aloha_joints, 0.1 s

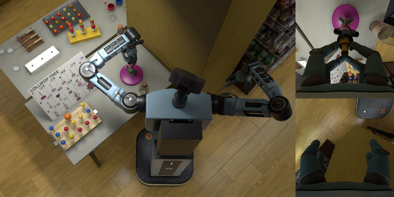R joints 34 132 -38 139 116 -68 -71, 279 -384 243, 0 0 -100, 0 100 0, 112, tips 19 -66 131, 19 66 131, -19 66 131, -19 -66 131. L joints 93 59 -84 112 -87 107 -93, 427 267 249, -8 14 -99, -83 -56 -1, 21, tips 19 19 130, 19 -18 131, -19 -4 125, -19 5 125. Torso joints 635. Base. Camera -493 187 1897, 37 -2 -93, 1 -100 3
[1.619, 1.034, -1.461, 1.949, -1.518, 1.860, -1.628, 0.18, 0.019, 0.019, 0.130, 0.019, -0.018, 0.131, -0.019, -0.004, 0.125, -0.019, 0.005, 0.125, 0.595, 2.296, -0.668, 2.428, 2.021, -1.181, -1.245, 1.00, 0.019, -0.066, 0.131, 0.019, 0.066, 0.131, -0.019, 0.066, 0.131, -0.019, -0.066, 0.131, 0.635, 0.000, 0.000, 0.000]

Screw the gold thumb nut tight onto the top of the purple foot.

[1.642, 1.037, -1.436, 1.946, -1.493, 1.879, -1.628, 0.00, 0.018, -0.009, 0.114, 0.019, 0.023, 0.102, -0.019, 0.022, 0.106, -0.019, -0.021, 0.106, 0.593, 2.296, -0.672, 2.431, 2.016, -1.176, -1.243, 1.00, 0.019, -0.066, 0.131, 0.019, 0.066, 0.131, -0.019, 0.066, 0.131, -0.019, -0.066, 0.131, 0.636, 0.000, 0.000, 0.000]
